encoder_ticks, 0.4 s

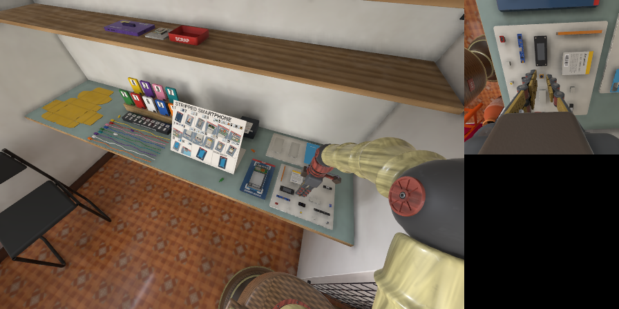R joints -15 6 33 99 1 40 -85, 522 134 866, 1 2 -100, 99 15 1, 22. Torso joints 130. Camera 40 231 1614, 52 32 -79, 52 -86 0
1880,2120,2427,3177,2061,2505,1085,22,130

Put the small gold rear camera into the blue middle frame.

1878,2125,2430,3176,2056,2499,1090,22,130
